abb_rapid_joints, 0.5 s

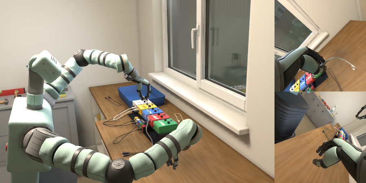R joints 69 62 -37 72 149 -115 -34, 556 -281 185, 0 0 -100, -14 99 0, 20, tips 13 23 104, 20 56 106, 5 55 105. L joints 135 52 -97 94 116 -86 97, 566 61 364, 0 -1 -100, -100 -3 0, 7, tips 13 -30 104, 20 -48 105, 5 -50 106. Torso joints 187. Base. Camera 138 -1240 804, 28 92 -29, 95 -31 -5
T_ROB_R: MoveAbsJ [69.2,61.8,-37.2,72.4,149.4,-114.7,-34.4], vmax, fine, tool0;
T_ROB_R: g_MoveTo 20.0;
T_ROB_R: Set_thumb [12.9,23.2,104.2];
T_ROB_R: Set_index [20.0,56.1,105.6];
T_ROB_R: Set_middle [5.1,55.5,105.4];
T_ROB_L: MoveAbsJ [135.1,52.2,-96.6,93.6,116.3,-85.7,97.5], vmax, fine, tool0;
T_ROB_L: g_MoveTo 6.7;
T_ROB_L: Set_thumb [12.8,-29.9,104.3];
T_ROB_L: Set_index [20.0,-48.3,105.4];
T_ROB_L: Set_middle [4.5,-50.1,105.6];
Set_torso [187.1];
Set_base [0.0,0.0,0.0];

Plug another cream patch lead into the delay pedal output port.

T_ROB_R: MoveAbsJ [68.7,61.8,-36.9,73.7,147.7,-112.4,-33.0], vmax, fine, tool0;
T_ROB_R: g_MoveTo 19.9;
T_ROB_R: Set_thumb [12.7,23.7,104.5];
T_ROB_R: Set_index [20.9,55.7,105.5];
T_ROB_R: Set_middle [5.1,56.0,105.6];
T_ROB_L: MoveAbsJ [132.2,52.3,-96.5,94.5,112.7,-82.9,96.5], vmax, fine, tool0;
T_ROB_L: g_MoveTo 0.0;
T_ROB_L: Set_thumb [14.7,-47.9,97.3];
T_ROB_L: Set_index [18.2,-39.7,102.1];
T_ROB_L: Set_middle [4.4,-40.9,101.4];
Set_base [-0.1,0.0,0.0];
